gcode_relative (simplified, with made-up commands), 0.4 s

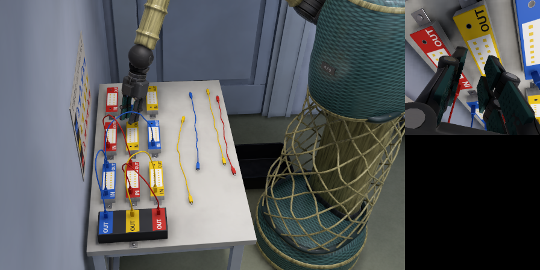R 785 -379 91, 33 14 -93, -38 92 0, 26. Camera 1385 809 1219, -46 -58 -68, -81 59 4

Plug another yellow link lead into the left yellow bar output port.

G91 G1 X-86.9 Y44.1 Z0.5 A0.0 B0.0 C-0.1 S26.0
